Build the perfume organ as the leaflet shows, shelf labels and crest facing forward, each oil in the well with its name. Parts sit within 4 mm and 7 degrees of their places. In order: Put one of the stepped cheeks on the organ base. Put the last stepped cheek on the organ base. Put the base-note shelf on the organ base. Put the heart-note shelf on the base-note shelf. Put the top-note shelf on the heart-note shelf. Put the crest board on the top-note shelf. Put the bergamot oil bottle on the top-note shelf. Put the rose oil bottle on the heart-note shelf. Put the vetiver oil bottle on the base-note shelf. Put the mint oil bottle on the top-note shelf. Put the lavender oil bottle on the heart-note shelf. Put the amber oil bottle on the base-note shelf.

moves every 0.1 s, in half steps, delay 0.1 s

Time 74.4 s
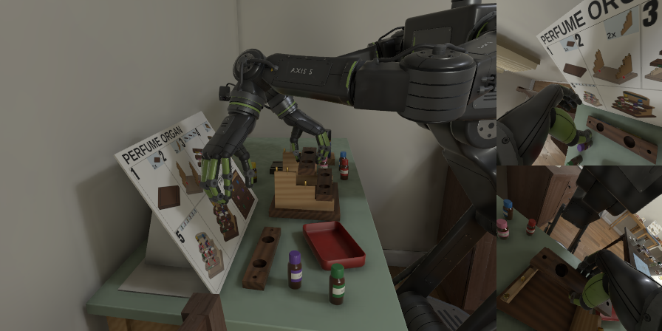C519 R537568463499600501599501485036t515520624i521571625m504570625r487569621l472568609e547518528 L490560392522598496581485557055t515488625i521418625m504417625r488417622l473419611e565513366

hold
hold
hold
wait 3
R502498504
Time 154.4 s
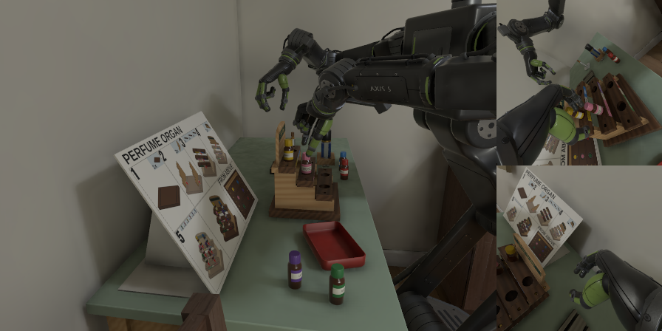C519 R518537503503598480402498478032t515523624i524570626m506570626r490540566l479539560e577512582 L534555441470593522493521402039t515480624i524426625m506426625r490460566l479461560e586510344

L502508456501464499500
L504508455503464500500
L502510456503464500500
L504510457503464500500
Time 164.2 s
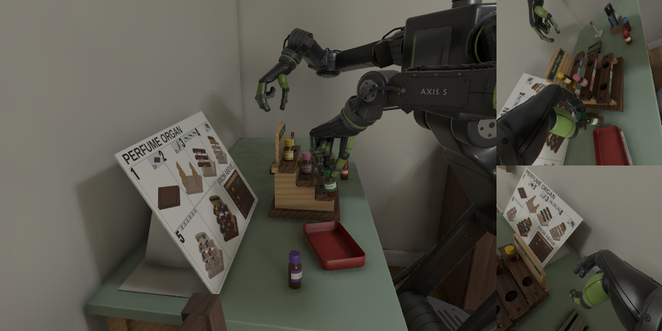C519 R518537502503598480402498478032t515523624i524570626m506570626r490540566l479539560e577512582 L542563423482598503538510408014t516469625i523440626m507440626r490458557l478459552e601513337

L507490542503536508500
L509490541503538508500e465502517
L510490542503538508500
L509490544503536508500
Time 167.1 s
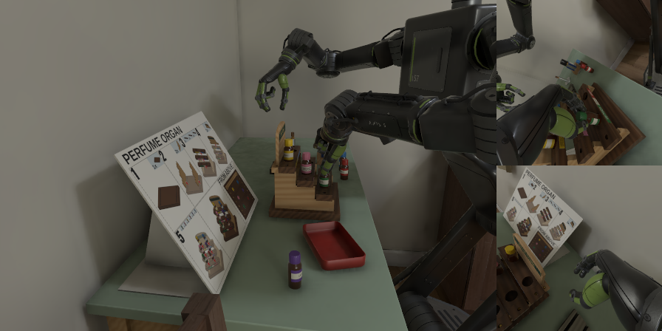C519 R518537503503598480402498478032t515523624i524570626m506570626r490540566l479539560e577513582 L547572449471592525463513408013t515469625i524440625m507440625r490458557l478459552e583525350

hold
Lt501492498
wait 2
Lt501496499i500501499m500502499
Lt499500500i500501500m500501500
Lt500502500i500498500m500498500
Lt500504500i500496500m500496500
Lt500508500i500490500m500490500r500500502l500500502
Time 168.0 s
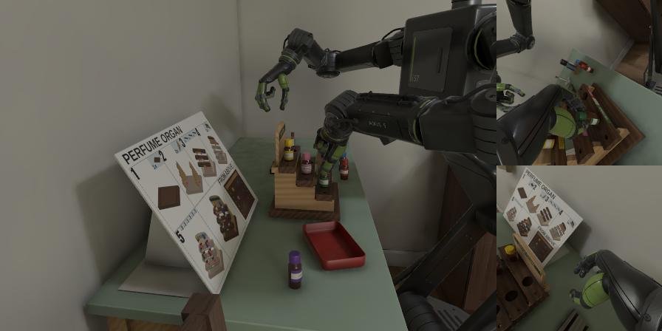C519 R518537503503598480402498478032t515523624i524570626m506570626r490540566l479539560e577513582 L547572449471592525463513408016t515470625i524440625m507439626r490458557l478459552e583525350

hold
Lt500503500m500495500r500501506l500502505
Ll500501503
Lr500500503l500500503
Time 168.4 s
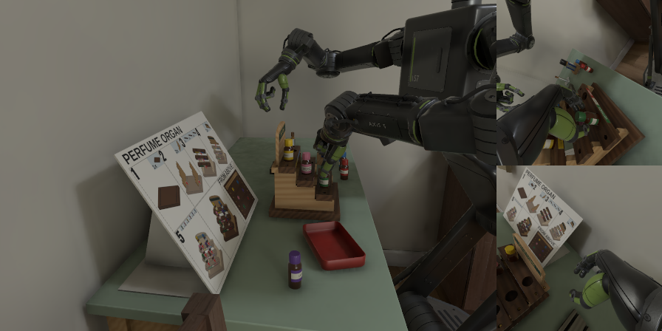C519 R518537503503598480402498478032t515523624i524570626m506570626r490540566l479539560e577513582 L547572449472593525463513408032t514477625i524431625m507430626r490459560l478460554e583525350

Lr500500502l501500502
L501492499r500500502
L501480499
L503470500r500501501l500500501
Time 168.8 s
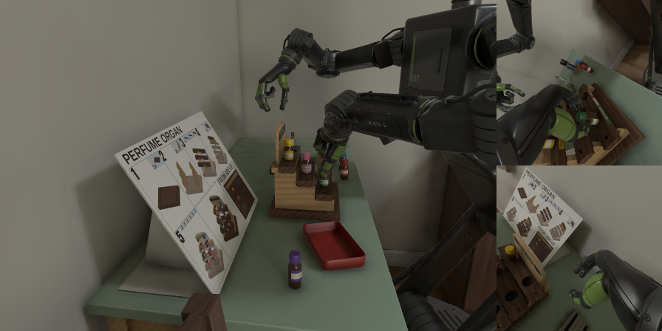C519 R518537503503598480402498478032t515523624i524570626m506570626r490540566l479539560e577513582 L547571449472593525463513408031t515476625i524430625m507430626r490459565l479460558e583525350

L503464500r500501501l500500501e494478497
L507464510500502500500
L512468528500506503500
L522482553500510503500t500504500i500496500m500496500
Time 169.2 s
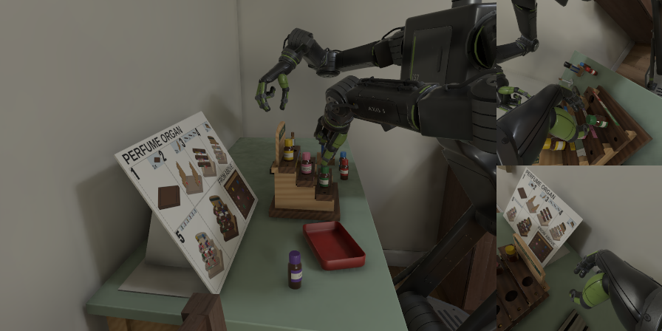C519 R518537503503598480402498478032t515523624i524570626m506570626r490540566l479539560e577512582 L548564451472592525462513409031t515476625i524430625m507430626r490460566l479461559e582521350

L531498575499516504500
L538508589499520504500
L539512593499520504500
L541512595499520507500
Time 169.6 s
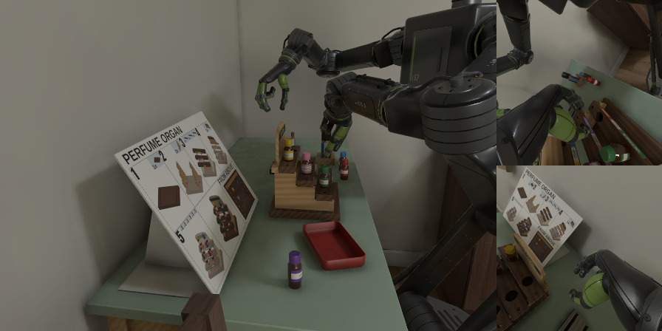C519 R518537503503598480402498478032t515523624i524570626m506570626r490540566l479539560e577512582 L554564468472592528450511414039t514480625i524426625m507426626r490460566l479461559e572523360

L542512593499520507500e448512586
L541510592499520504500
L541510592499520504500
L539512590497520506500
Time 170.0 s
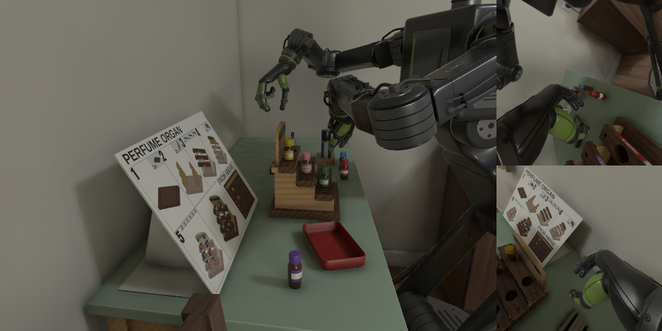C519 R518537503503598480402498478032t515523624i524570626m506570626r490540566l479539560e577513582 L563567489473591531437508423039t514480625i524426625m507426626r490460566l479461559e561527380

L539512590497520506500
L539510590499520504500
L539510590499520504500
L539512585497518506500
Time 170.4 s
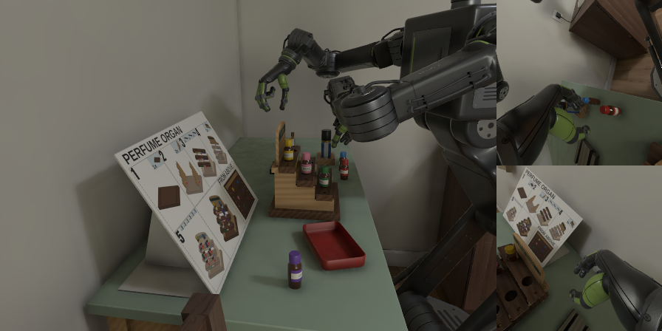C519 R518537503503598480402498478032t515523624i524570626m506570626r490540566l479539560e577513582 L571570509475591533426504433039t514480625i524426625m507426626r490460566l479461559e556529402

L534510575497516506500
L526512557499514504500
L517518535500508503500
L509516517501504501500e511516521
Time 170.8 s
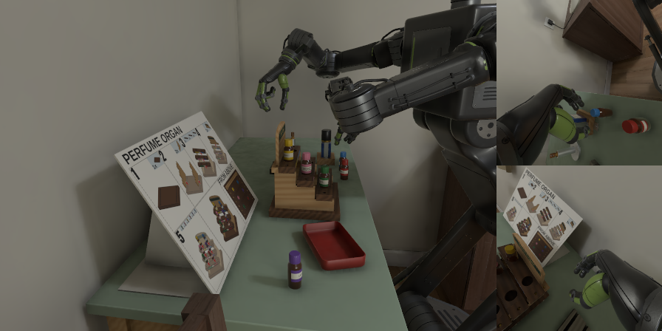C519 R518537503503598479402498478032t515523624i524570626m506570626r490540566l479539560e577513582 L578574525476591533419499442039t514480625i524426625m507426626r490460566l479461559e557530422

Le507514507
L501498499
hold
hold
hold
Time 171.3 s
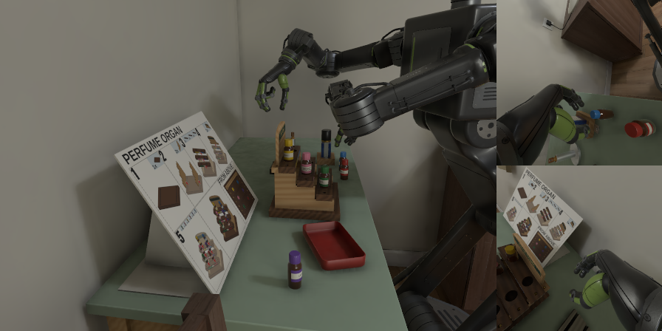C519 R518537503503598480402498478032t515523624i524570626m506570626r490540566l479539560e576513582 L578575526476591534418499443039t514480625i524426625m507426626r490460566l479461559e558532424

hold
hold
hold
L503498497
L504498496
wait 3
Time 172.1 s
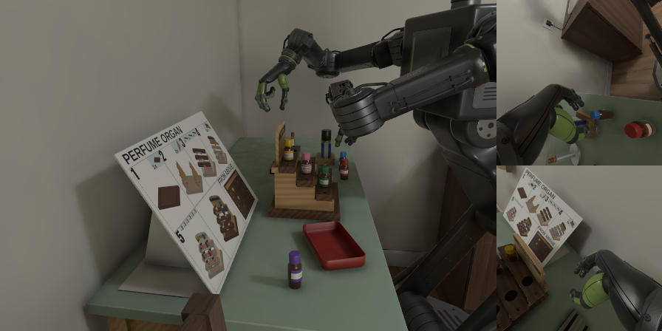C519 R518537503503598479402498478032t515523624i524570626m506570626r490540566l479539560e577513582 L579575526476591534418500443039t514480625i524426625m507426626r490460566l479461559e558532424

L501522499t501495499i500501500m500502499
L503546497t501491499i499503500m499504499r500500498l500500499e520538496
L503546497503498500500t501497500i500501500m500502500r499500500l500500501e525550496
L503536497t500495499i500503499m500503499r500500499l500500499e520536499
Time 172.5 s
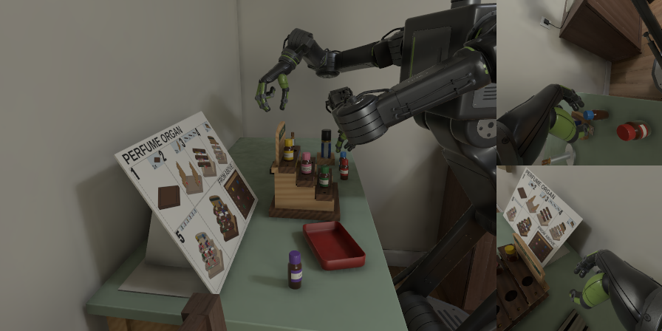C519 R517537503503598479402498478032t515523624i524570626m506570626r490540566l479539560e577512582 L579582526476591534418500443031t515475624i524428625m506428625r490460565l479461559e560536423

L503520497500500500500t500503500i500502500m500501500r500500501l500500501e510516501
L501504499
hold
Lt500497500i500504500m500504500
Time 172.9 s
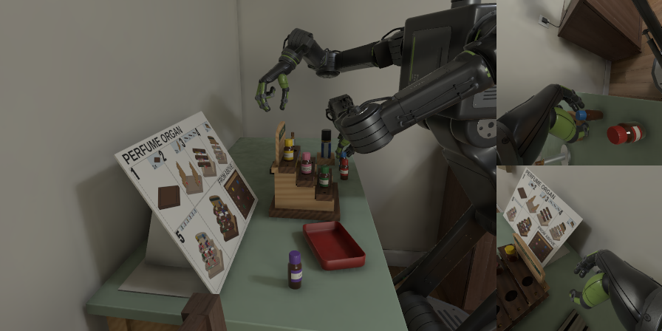C519 R518537503503598479402498478032t515523624i524570626m506570626r490540566l479539560e577512582 L579586526476591535418500442031t515476624i524430625m506430625r490460566l478461560e563541423

Li500505500
Li500505500m500504500
Lt500497500i500505500m500504500
Li500505500m500504500
Lt500497500i500505500m500504500
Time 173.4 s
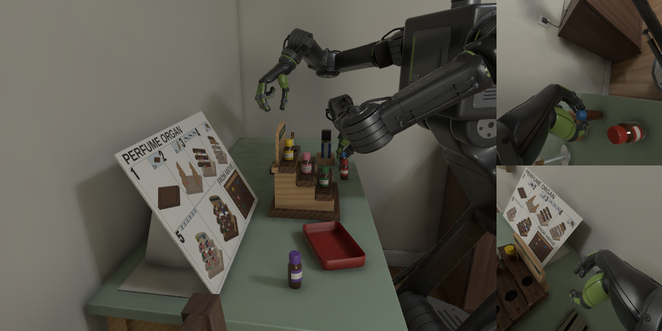C519 R518537503503598479402498478032t515523624i524570626m506570626r490540566l479539560e577512582 L579586526476591535418500442022t515472624i524436625m506435625r490460566l478461560e563541423

Li500505500m500504500
Lt500497500i500503500m500504500
Lt500502500i500500499m500504500
Lm500504500
